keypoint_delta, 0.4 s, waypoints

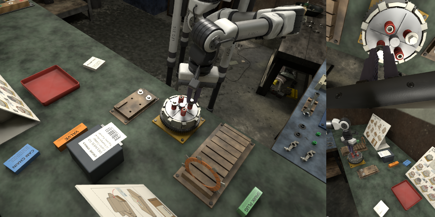R 129 491 493, 0 100 0, -100 0 7, 11. Base. Camera 610, 5 74 67, 100 -7 0

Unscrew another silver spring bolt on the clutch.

R500500500482500518518500482 B500500500
